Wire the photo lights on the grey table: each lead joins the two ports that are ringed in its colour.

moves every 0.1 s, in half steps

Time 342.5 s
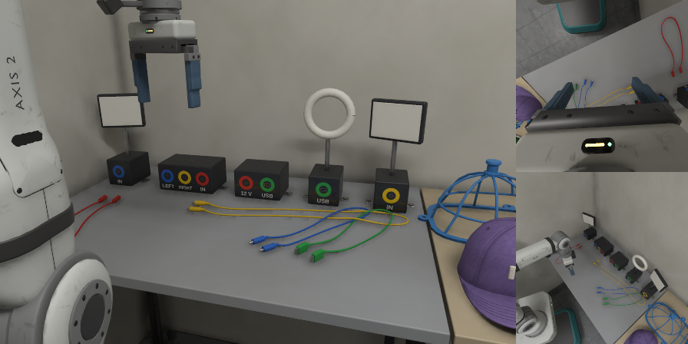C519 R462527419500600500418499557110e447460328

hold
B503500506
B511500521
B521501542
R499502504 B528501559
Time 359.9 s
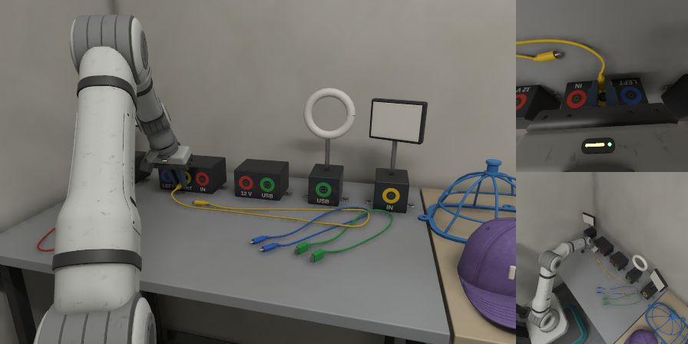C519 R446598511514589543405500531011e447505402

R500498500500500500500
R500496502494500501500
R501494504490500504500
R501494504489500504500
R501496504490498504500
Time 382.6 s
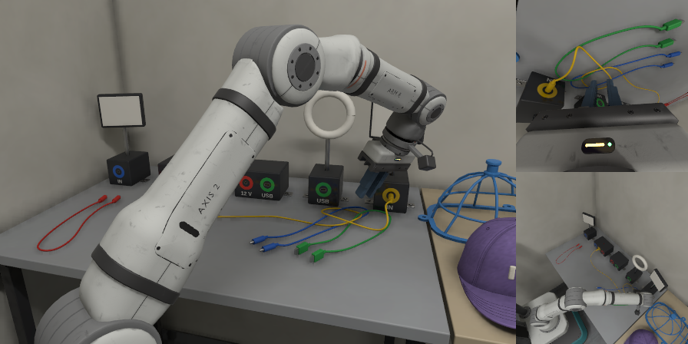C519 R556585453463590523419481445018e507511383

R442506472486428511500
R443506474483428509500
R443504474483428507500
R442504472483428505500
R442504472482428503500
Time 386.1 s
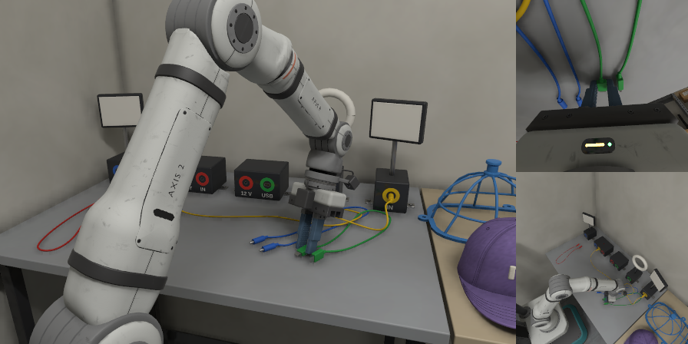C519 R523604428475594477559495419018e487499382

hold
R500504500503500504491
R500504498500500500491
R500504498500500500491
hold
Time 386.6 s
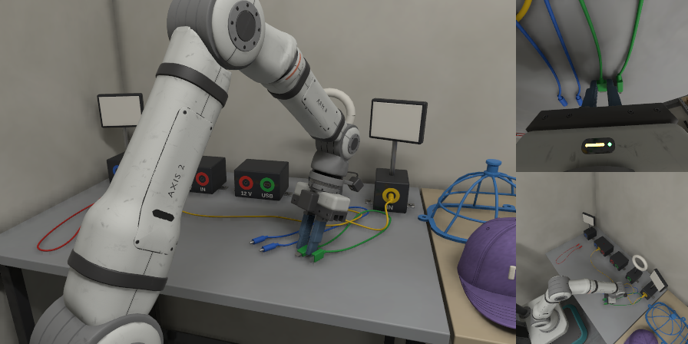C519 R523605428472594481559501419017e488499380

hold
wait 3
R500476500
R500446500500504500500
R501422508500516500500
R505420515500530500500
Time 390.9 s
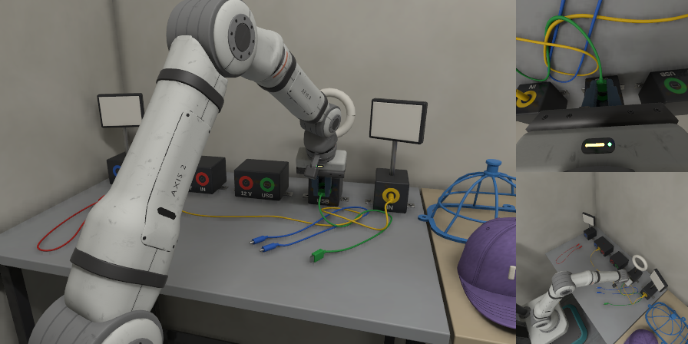C519 R540595482511590542405497530017e486502388

R505498517504500499500
R503500520508500499500
R505500519508500497500
R503498520
R502498514
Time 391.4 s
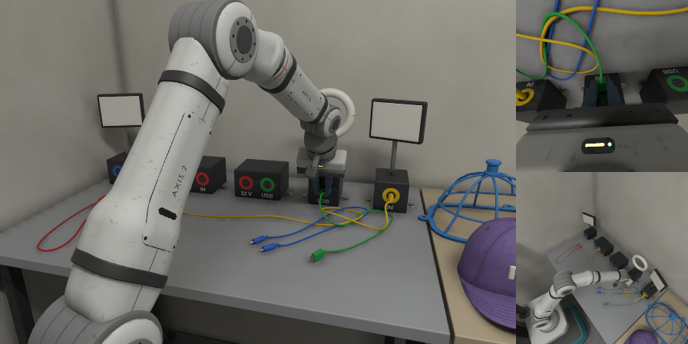C519 R540595483512589543405498530017e486503389

hold
hold
R501498506
R500498500502500500510
R500498500500500500509
hold
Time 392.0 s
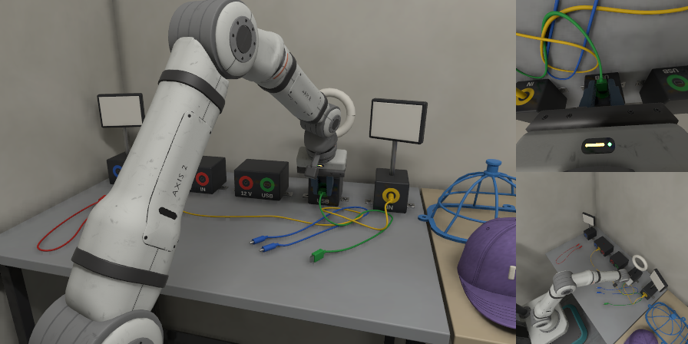C519 R540594483512589543405498530026e486502389

hold
R499498496
R495480483
R490460465500496502492
R485448448501484504500
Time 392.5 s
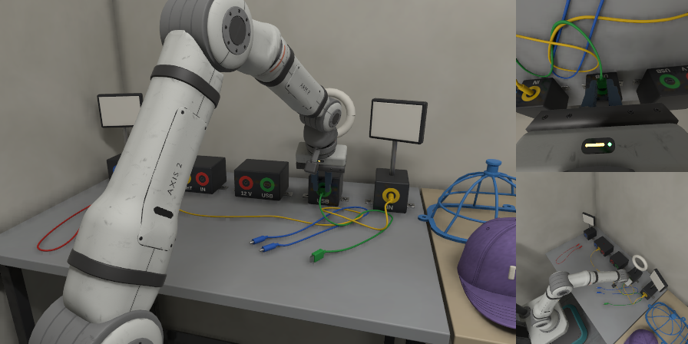C519 R539589479510589544404497528018e485500385

R483450440499470506500
R486470442498454511500
R487490449497442515500
R490502457495436515500
R488504457492434514500
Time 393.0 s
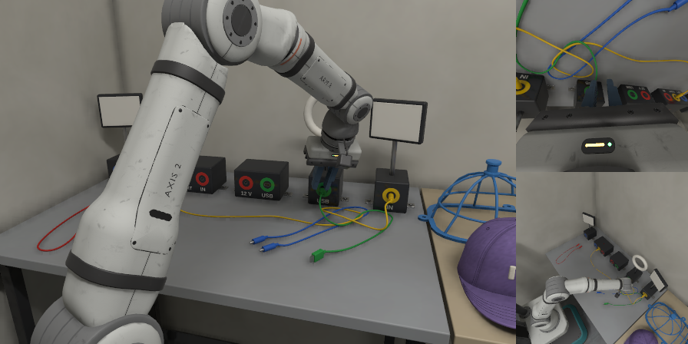C519 R535584465481590540402487483018e487497378

R488504455490432512500
R490506455488432512500
R490506457488434510500
R488506457488434510500
R488504455485434509500
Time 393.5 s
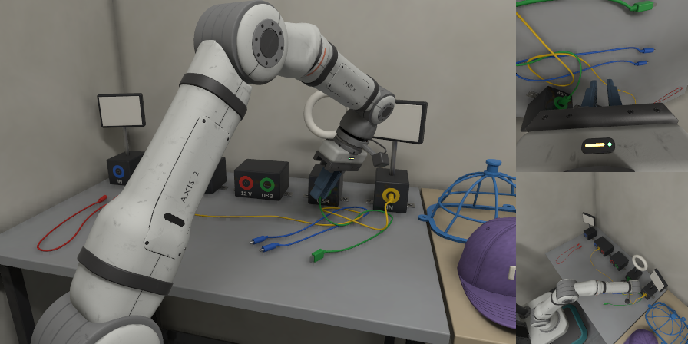C519 R532585454457590511431475433018e495504383

R490504457485434507500
R488504457484434503500
R488504457484432501500
R488504457484432501500
R490504457484434499500
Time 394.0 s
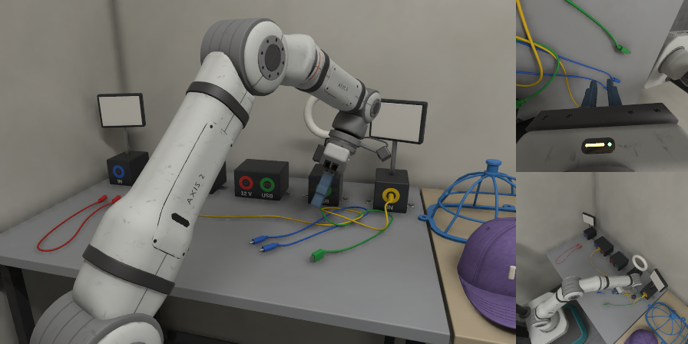C519 R530587443460588472480463409018e496508390

R490504455485434497500
R488504455485434495500
R488504457484434493500
R490506457486434492500
R490512453488438492500
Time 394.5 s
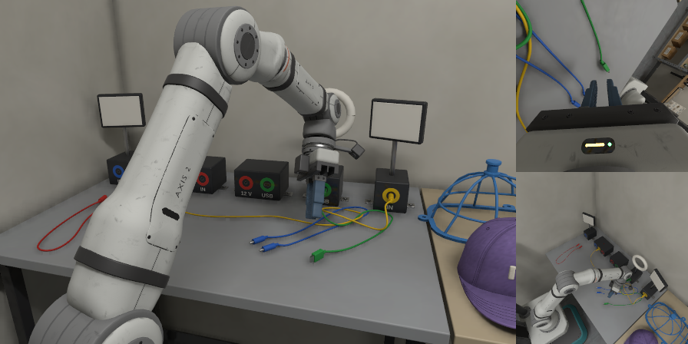C519 R527589431490584446530451418018e487504391

R494520452490448492500
R497528460495466493500
R501530469
R501520482500496500500
hold
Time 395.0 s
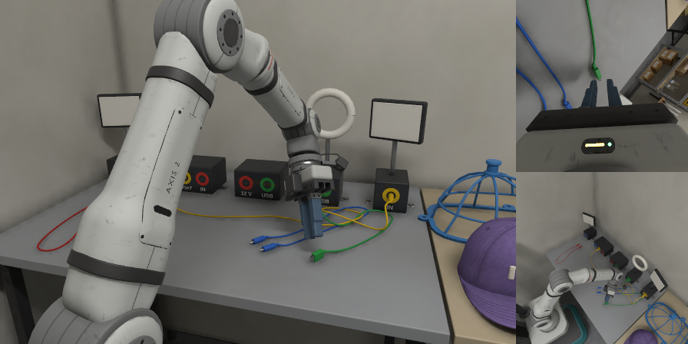C519 R526595423505582443545447428018e482500388

hold
hold
R500502502497508505500
R501504504494512509500
R501516504494512509500
R500522502495508505500
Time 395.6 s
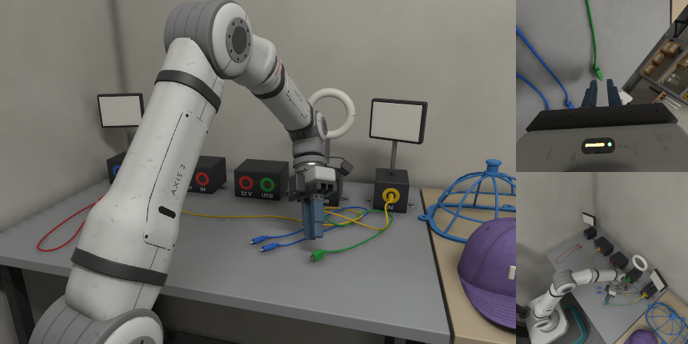C519 R526596424498580440543446427018e485503391

R500528500
R500526500
R500522500
R502518500
R505510495
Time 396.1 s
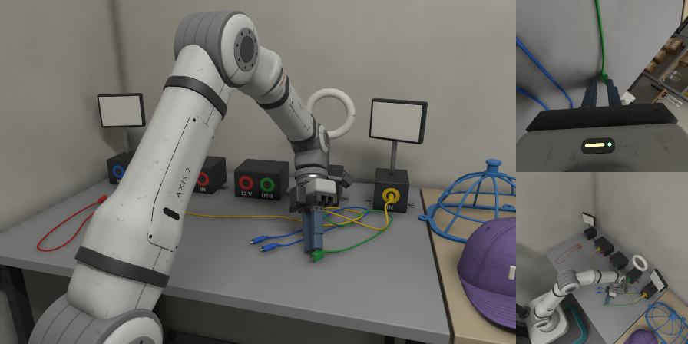C519 R526602424496579439542446427018e487506394

R508506490
R512506486
R512508486503500504500
R506510491516500509500
R503510495531500517500
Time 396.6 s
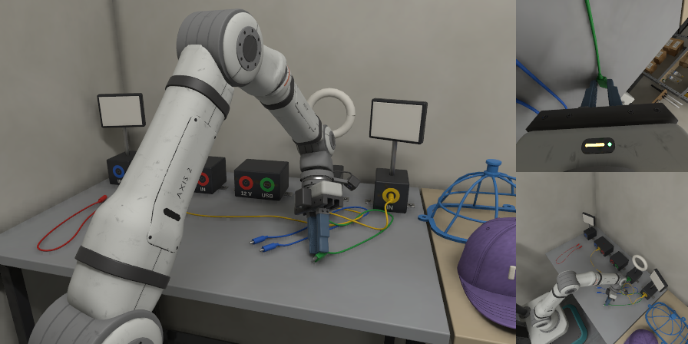C519 R529602422494581442543449425019e488505391

R503510495541500523500
R503512495541500525500
R502514498543500525500
R502510498543500525500
R502508498534500518500
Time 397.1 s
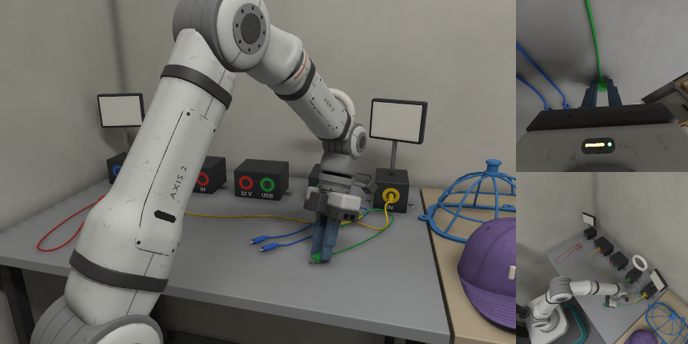C519 R529604421476594474550489414018e490499379

R502506500522500512500
hold
R500504500502500502491
R500504500500498500491
R500504500500498500491
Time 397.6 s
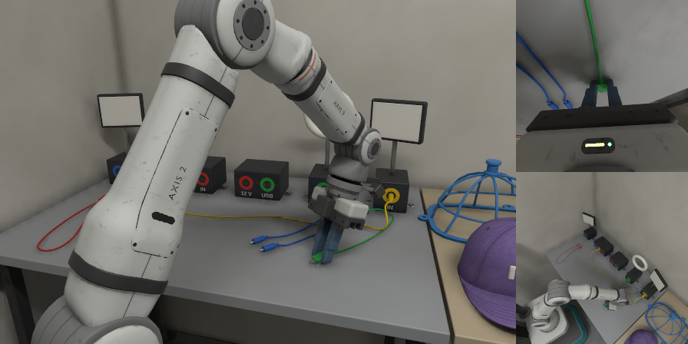C519 R530605421471594484550501414017e491498377

hold
hold
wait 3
R498474500
R498444502500504500500
R494420511500516500500
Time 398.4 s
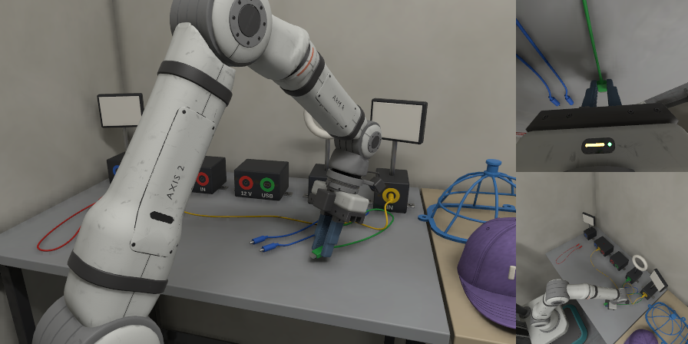C519 R530599421471594484550501413017e489497375

R486422525500530500500
R477446543500548500500
R471474554500562502500
R470492562500570502500
R470498562500572500500
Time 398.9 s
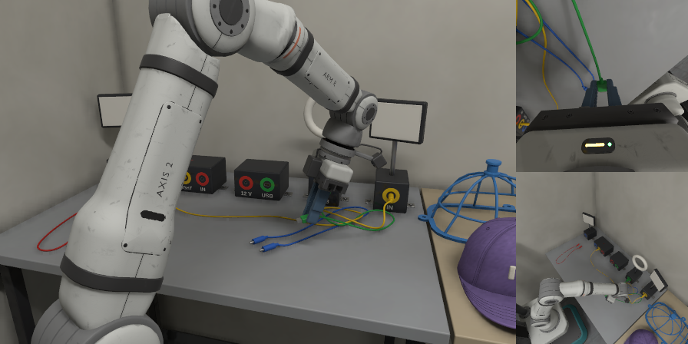C519 R524588432466594498508501400017e485494372

R468498560500572500500
R468498560500572500500
R470496560500572500500
R470496560502572500500
R470496560502572500500
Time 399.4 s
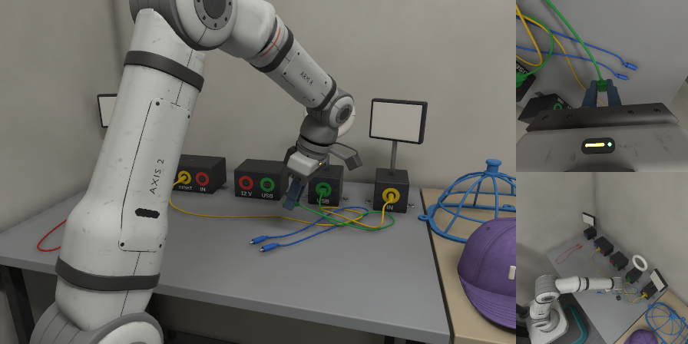C519 R516587448472594519446501416017e479492372

R468498560500572500500
R468496560500572500500
R470496560500572502500
R472496558502570502500
R473496555500566500500
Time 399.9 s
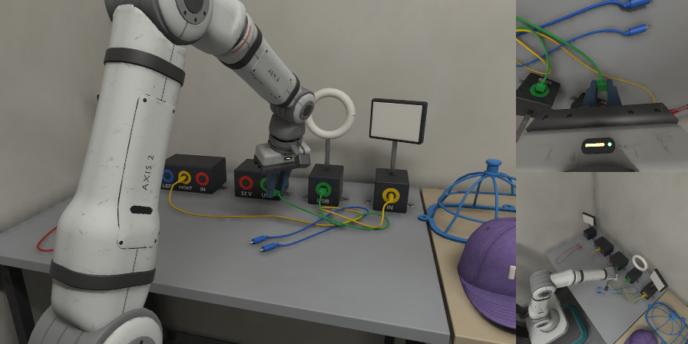C519 R508586463488594532406500465017e473491373

R473496552500562500500
R474498551500560500500
R476500551502558500500
R481504552500554500500
R491520563500542500500
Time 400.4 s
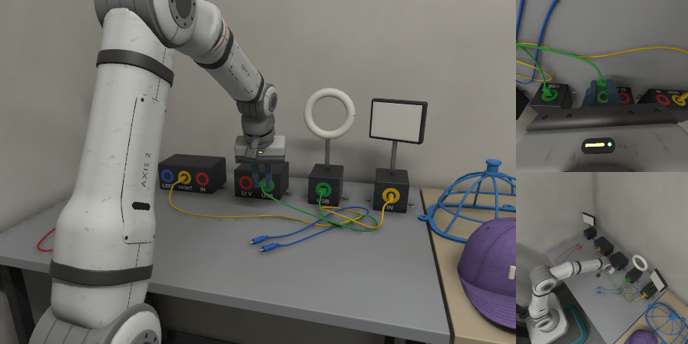C519 R502586477506594534401500516017e468492378

R503536573500532502500
R507542566
R510532545502506500500
R506516521
hold
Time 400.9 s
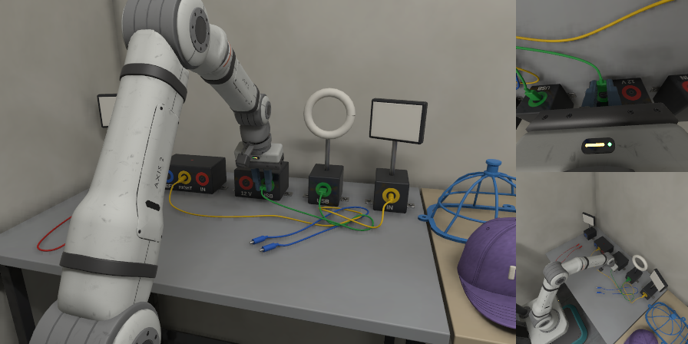C519 R503594490510594533405500530017e471499392

R500500500500500500500
hold
hold
R500500500508500501500
R500500502516500499500
R500502500518500499500
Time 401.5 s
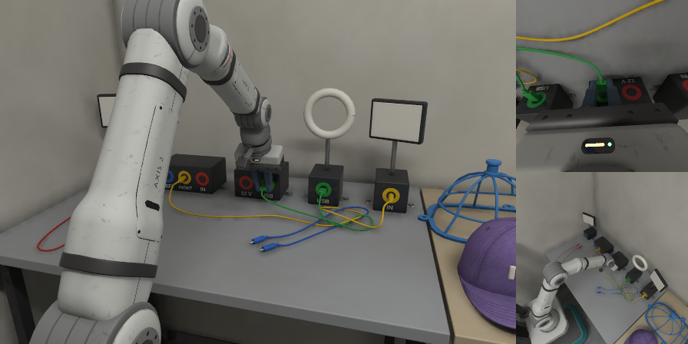C519 R503595491510592538405498530017e471498390

R498502502514500498500
R501500506508500499500
R502498510
R504500511
R504500513
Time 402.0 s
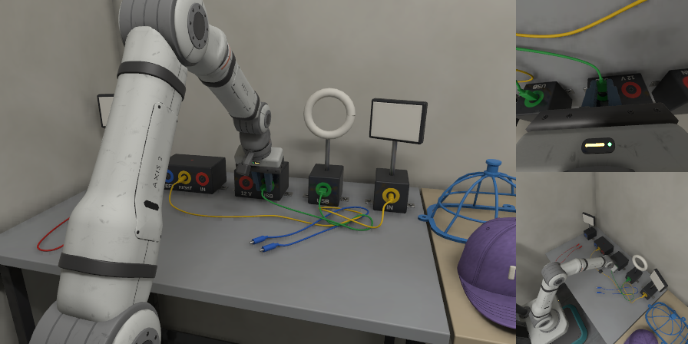C519 R504595492511589544405497530017e470498390

R504500513502500500500
R505500517504500499500
R506500521508500499500
R506500523
R506500521508500497500
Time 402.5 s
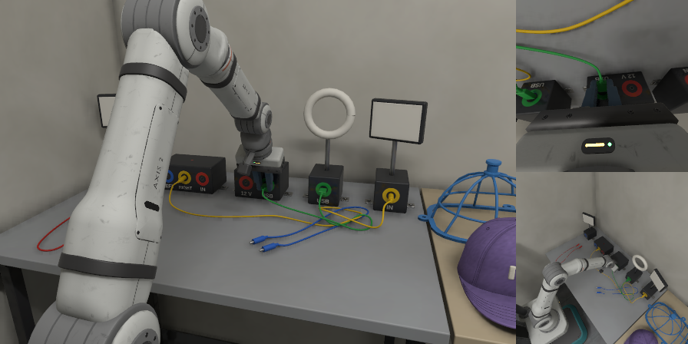C519 R504595494511589545405497530017e471499391

hold
R504500513
hold
hold
R503500508502500500500
R502500502500500500510
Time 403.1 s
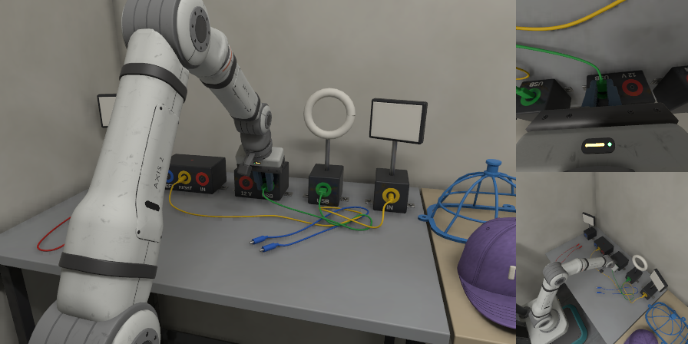C519 R504595494512588545405497530017e471499391

R502500502500500500509
R502500502500500500500
hold
R499496496500500500508
R493478481
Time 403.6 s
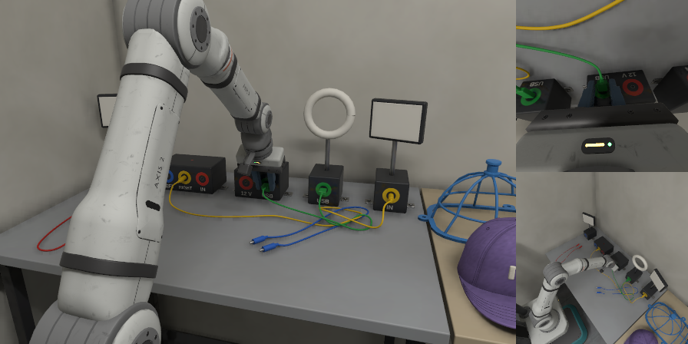C519 R505594494512588545405497530026e471499391

R484458466
R462448460
R439452462498498500500
R411470479498496500500
R391488495498494500500
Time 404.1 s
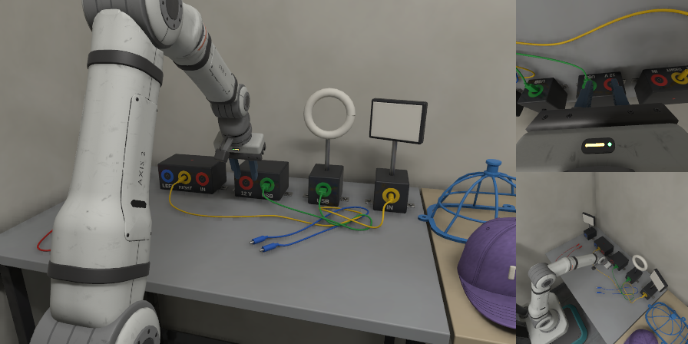C519 R490584486511589545404497529034e464492379

R381502507496494501500
R380504511496494501500
R380504511498494500500
R380506511498494500500
R380504509498494500500
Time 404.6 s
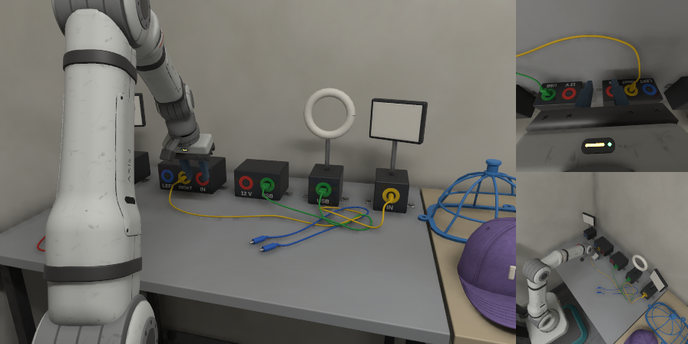C519 R458585489509590543403498524034e454492380

R380504511498494500500
R380504511498494500500
R380504511498494500500
R380504511498494500500
R380504511498494500500
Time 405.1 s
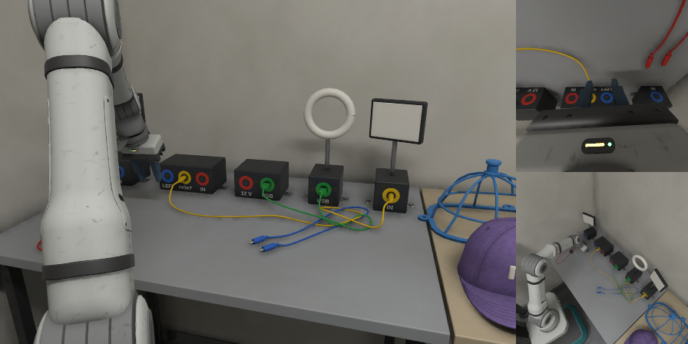C519 R427586492507590542402499519034e444494385

R380506511496494501500
R384508512498494500500
R401518515498494502500
R424530519
R457538522498498500500
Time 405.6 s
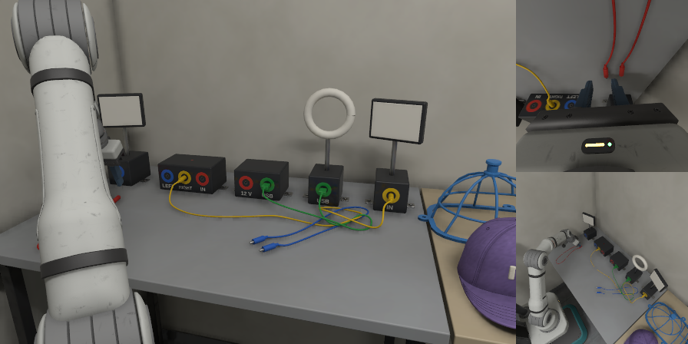C519 R402591496505591540401499515034e433501393

R483538519500498500500
R498524511
R503508504
hold
hold
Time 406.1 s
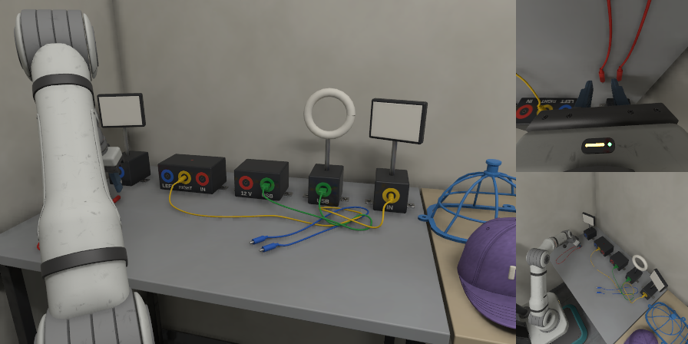C519 R401596498505591540401499515034e431504396

R501512504500498500500
R501526508
R502534512500498500500
R500532514
R500526512
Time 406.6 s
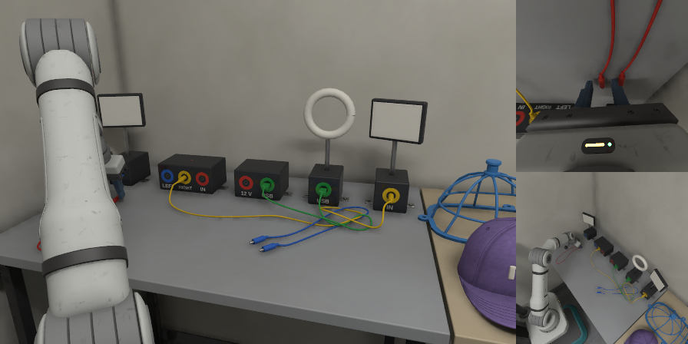C519 R402602501504591540401499513034e430506400

R502522510500500500466
R501510506
R500504502
hold
hold
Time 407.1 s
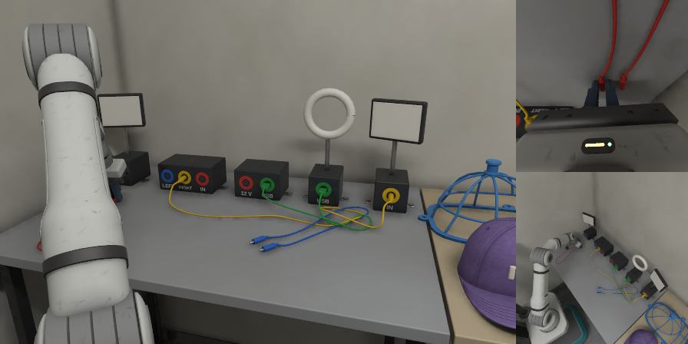C519 R402604502504591541401499513011e430508402

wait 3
R500496500
R500472500
R504444499
R523424494
R547424490500502500500
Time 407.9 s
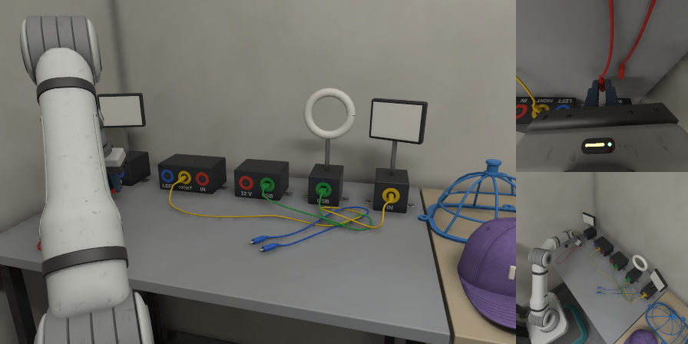C519 R403595501504591541401499513011e432505398

R578446484500504500500
R602474478500506500500
R617492475500508500500
R619494475500508498500
R619496475500508498500
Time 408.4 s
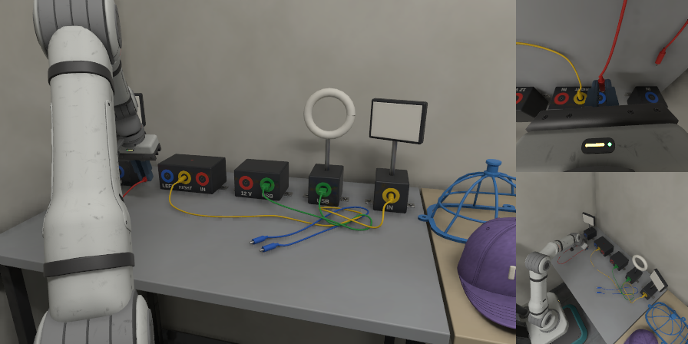C519 R429587496506591541402499518011e443497389

R619498475500508500500
R621498475500508500500
R621496475500508500500
R619496475500508498500
R620496477500508498500
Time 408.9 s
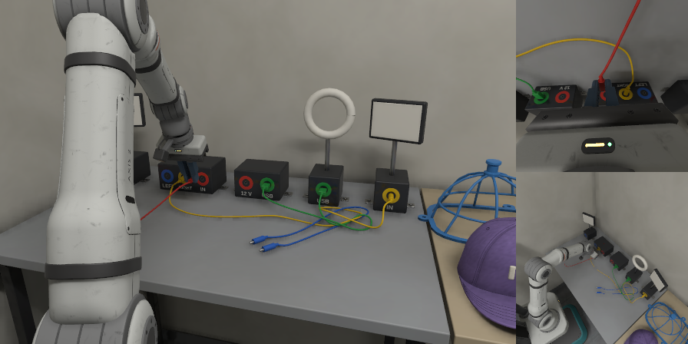C519 R460587489509591540403499525011e454493382

R618500479500508498500
R614506488500506500500
R593520510500506500500
R569536535
R541540546
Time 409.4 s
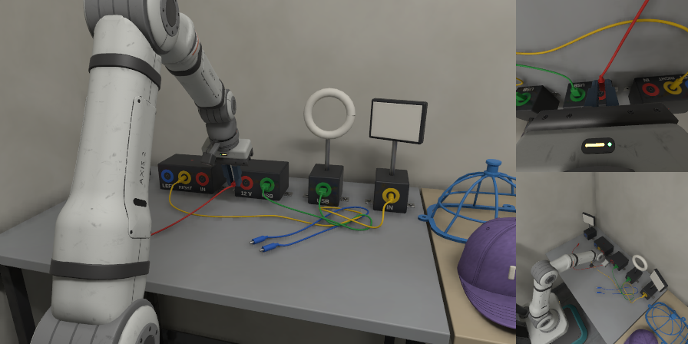C519 R486590490511591540405499530011e463495385

R519532539
R506516521
hold
hold
hold
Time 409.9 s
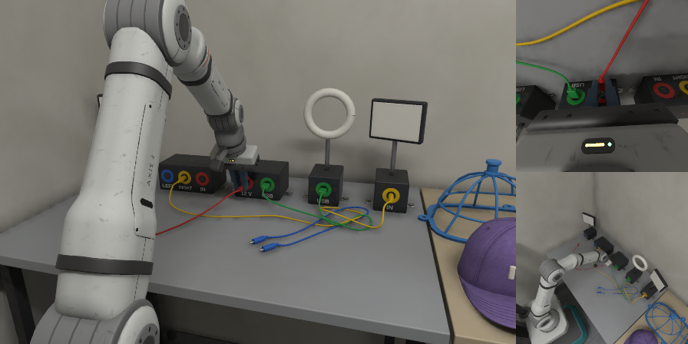C519 R489595495511591540405499530011e465498391

hold
R503498504498500500500
R503496508
R504498511
R504500511
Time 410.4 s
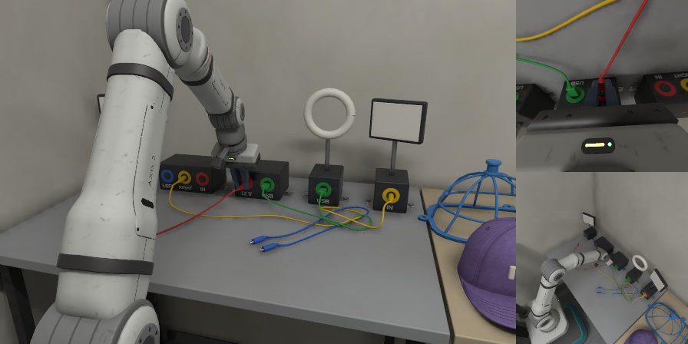C519 R489595496511591539405499530011e465499392

R504500513
R504500513
R505498515502502498500
R505500519504502497500
R506500521506500499500
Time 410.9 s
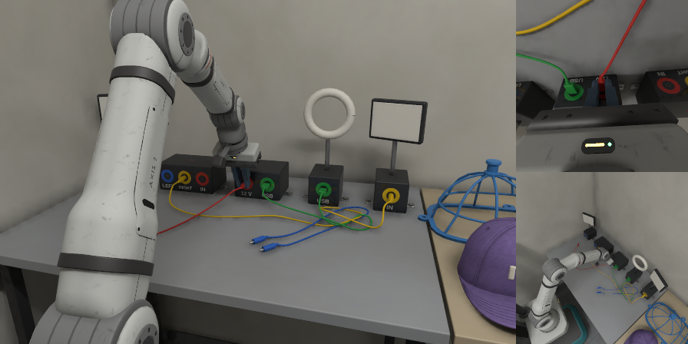C519 R490595499512592538405500531011e465500395

R506500521508498499500
R505500517
hold
hold
R504500510504500499500
R501500504500500500511
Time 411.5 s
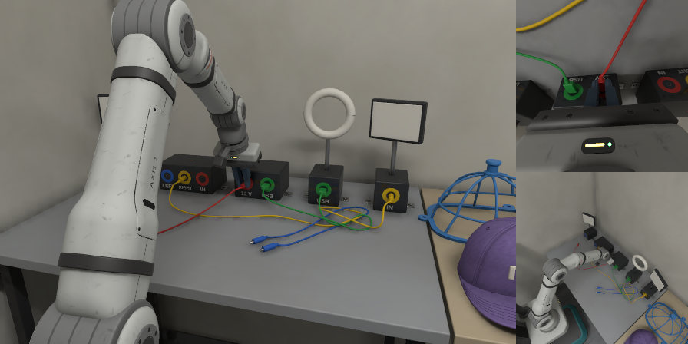C519 R490595499512591539405499530011e466501395

R500500502
R500500500
hold
R499494496500500500512
R493478483
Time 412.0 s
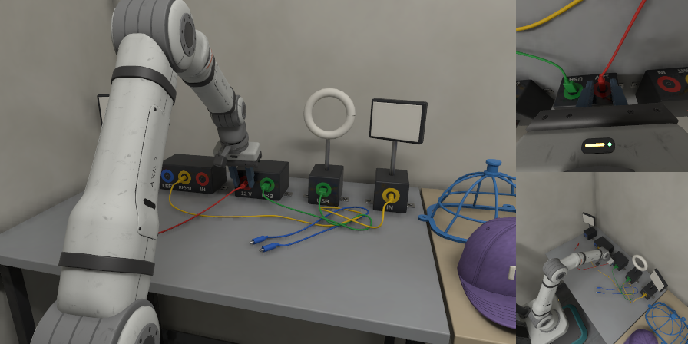C519 R490594499512592538405500530034e465500395

R482458469
R459448461502494500500
R431454467500486500500
R404474482500480500500
R386492496500476500500
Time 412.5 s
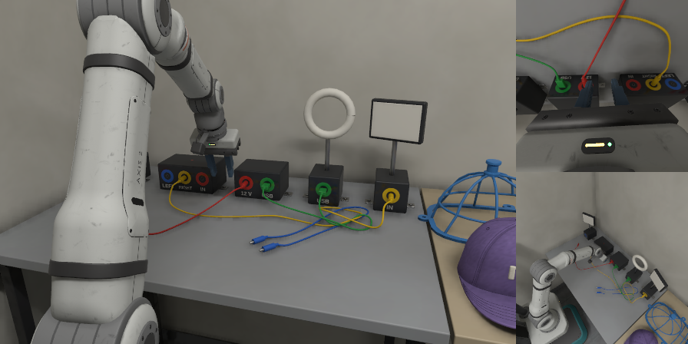C519 R474584492508591540402500520034e460494384

R379504505500472500500
R377504507500472500500
R377506507500472500500
R377506505500472500500
R377506505500472502500
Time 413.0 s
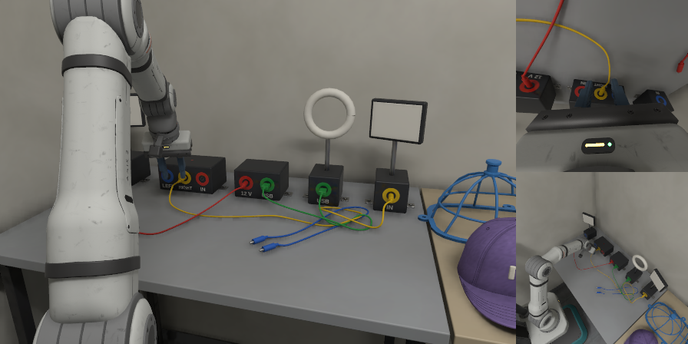C519 R442586494498591541400500495034e451494385

R377504505500472502500
R377504505500472502500
R377504507500472500500
R377506507500474500500
R380508509500474502500
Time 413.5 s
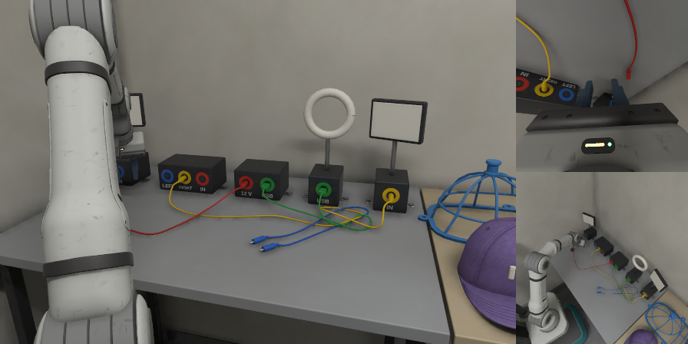C519 R410587496489591539404500472034e441497389

R392518511500476502500
R409530516500480502500
R442540518500488500500
R472538515
R494524509
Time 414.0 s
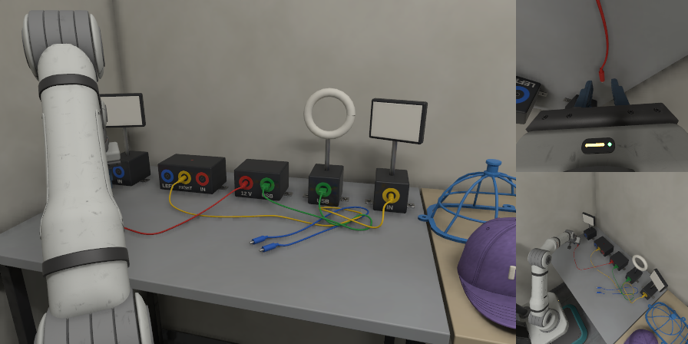C519 R394595500484591538408500460034e433504397

hold
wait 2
R500500500
hold
R498506502
R497518507
